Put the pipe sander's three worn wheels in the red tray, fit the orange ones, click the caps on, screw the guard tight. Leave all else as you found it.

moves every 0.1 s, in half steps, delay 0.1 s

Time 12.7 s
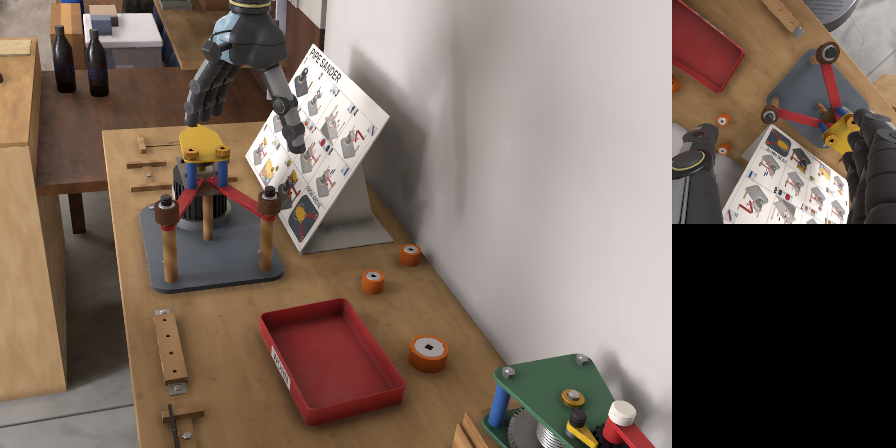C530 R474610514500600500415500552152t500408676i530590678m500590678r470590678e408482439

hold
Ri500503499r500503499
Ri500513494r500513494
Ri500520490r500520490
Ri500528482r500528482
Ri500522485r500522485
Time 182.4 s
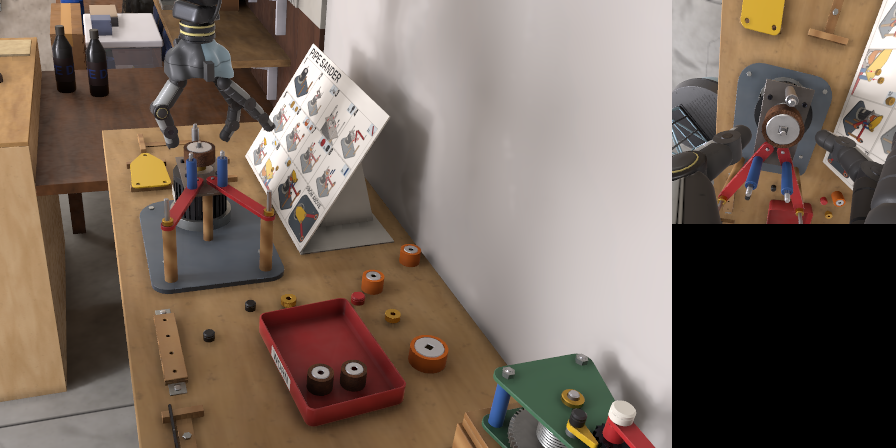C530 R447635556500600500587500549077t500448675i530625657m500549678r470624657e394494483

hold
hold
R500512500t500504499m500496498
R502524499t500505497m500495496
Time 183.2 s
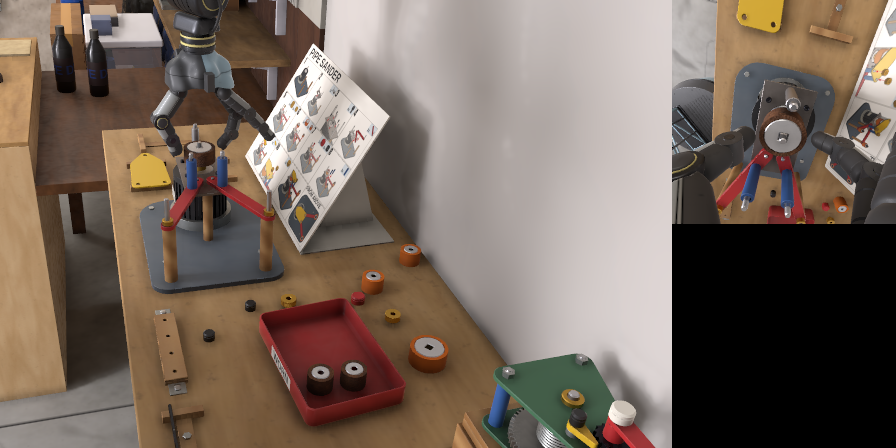C530 R447641556500600500587500548064t500455672i530625657m500542673r470624657e395496486

R500518500t500504493m500496492
Rm500496492
Rt500502501m500497500
Rt500505504i500496504m500489500r500496504
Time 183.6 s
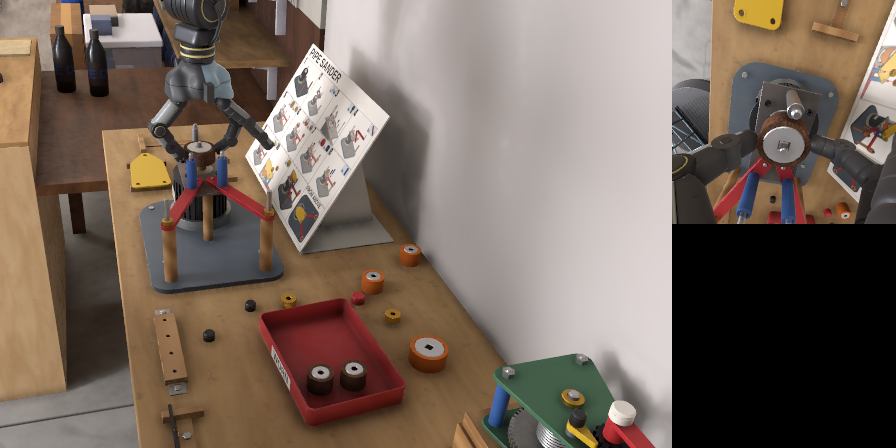C530 R447645556500600500587500548055t500460663i530625657m500538663r470624657e396498487

Rt500511503i500493506m500481498r500493506
R500496500t500514500i500493506m500478494r500493506
R500490500t500514497i500492506m500478489r500492506
R500478500t500515493i500492506r500492506
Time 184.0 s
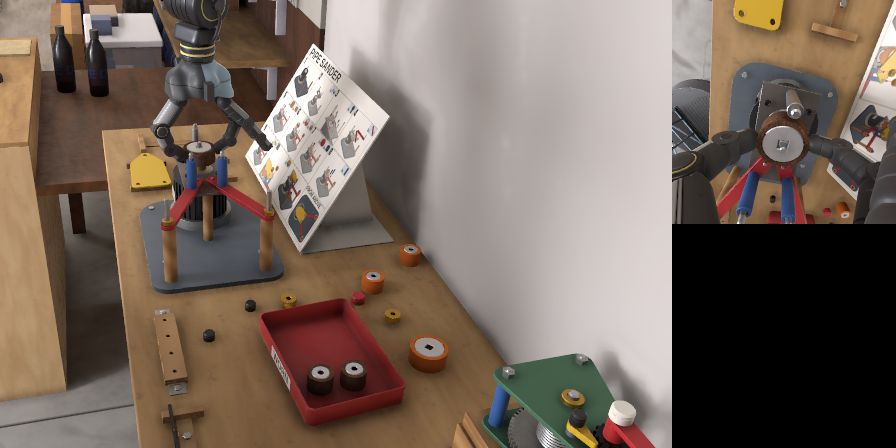C530 R447644556500600500587500548052t500460667i530619662m500535665r470619662e396498487

R499458498t500516492i500492506m500479490r500492506
R501440497i500492505m500480491r500492505
R508432487502496499500i500492505r500492505
R521434474500494500500i500493504r500492505
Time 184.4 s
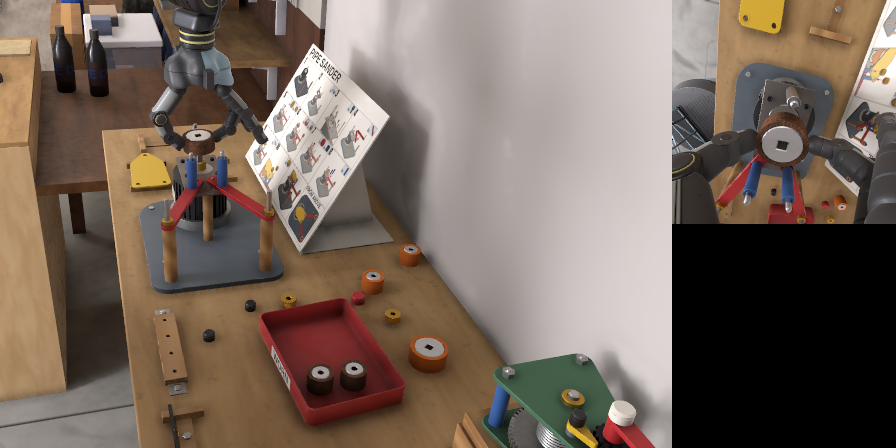C530 R447637556500600500587500548051t500460666i530610668m500535663r470610668e394495483

R542446443500490500500t500515494i500492504r500492505
R560460417498488501500i500493504r500493504
R571478400498486501500
R574490398498484501500i500495502m500480493
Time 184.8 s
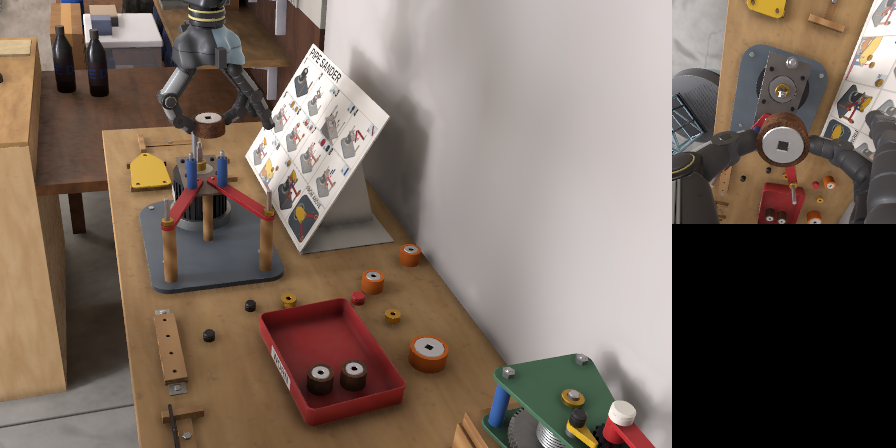C530 R454625546500600501584500554051t500461665i530601674m500535663r470601674e394489473

R572502399500482500500
R571508397500482500500r500498501
R571514397500482500500i500498501
R572518399497480499500
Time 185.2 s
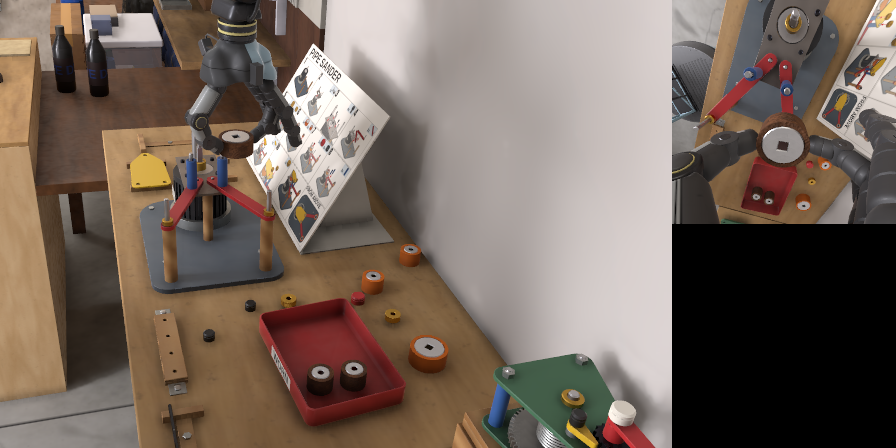C530 R470625525500600501577500564051t500461665i530596676m500535663r470598675e400486464

R572524402497480499500
R571530400500480500500
R569536401500480500500
R568542404499482498500
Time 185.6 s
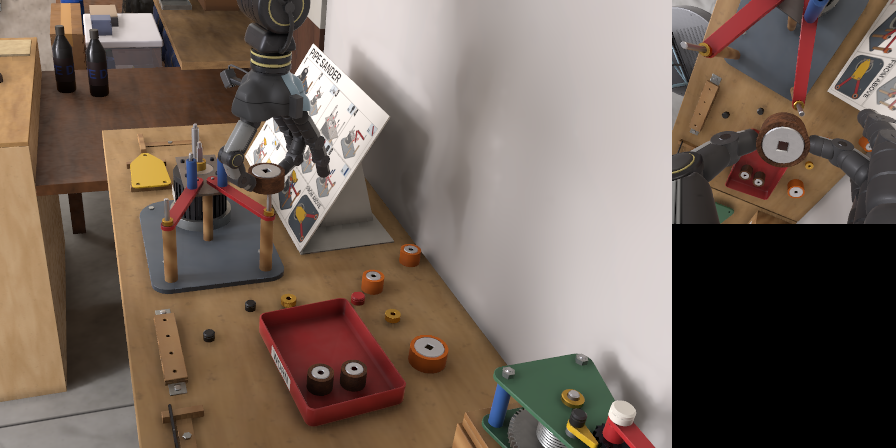C530 R485630504500600500566500575051t500461665i530594676m500535663r470597676e409487458

R566550408499482498500e554524488
R563558410500482500500
R559566415500482500500
R554576423499484498500
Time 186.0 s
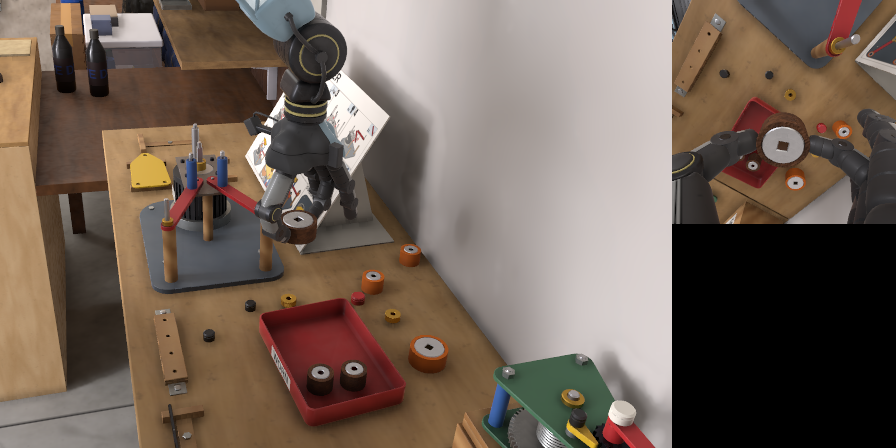C530 R498641485499600500555500583051t500461665i530594677m500535663r470597676e421492454

R544586437499486498500
R534590453499488498500
R520578472499490498500
R507558488
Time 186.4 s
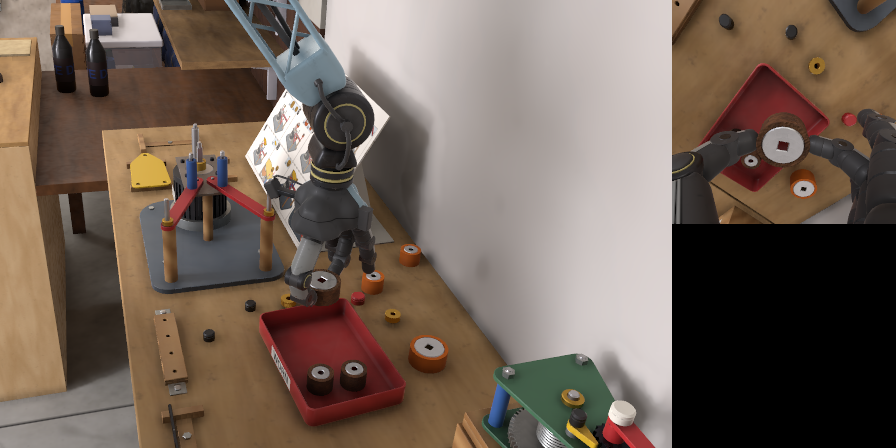C530 R508658471499600500546500589051t500461665i530594677m500535663r470597676e436501452

R501530497501498497500
hold
hold
Rt500515494m500481494
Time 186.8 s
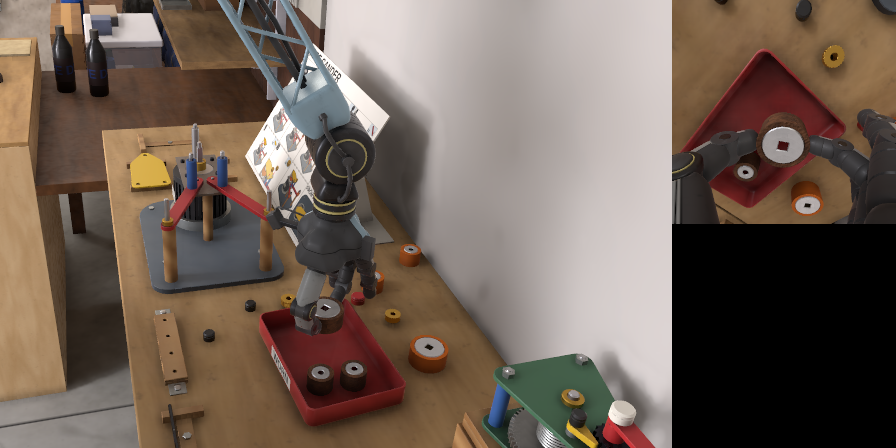C530 R510666470500600500544500590051t500461665i530594677m500535663r470597676e441506452

hold
hold
R498516501
R496532501
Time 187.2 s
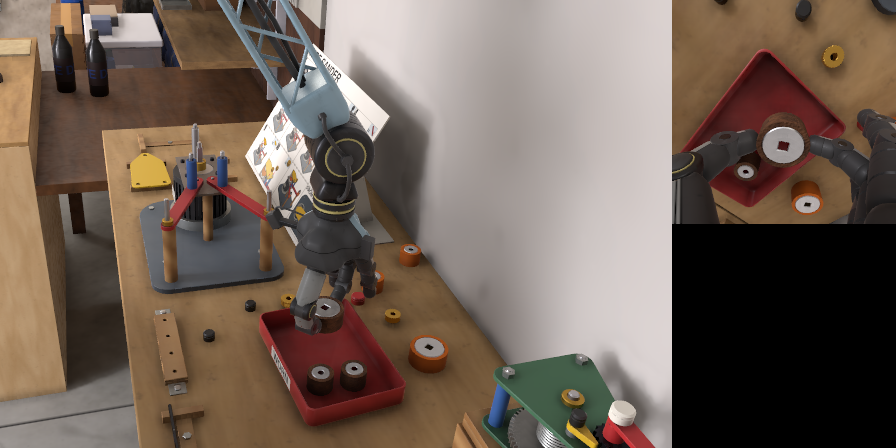C530 R510666470500600500544500590051t500461665i530594677m500535663r470597676e441505452

R496540501
R498536501
R500528500
R500520500
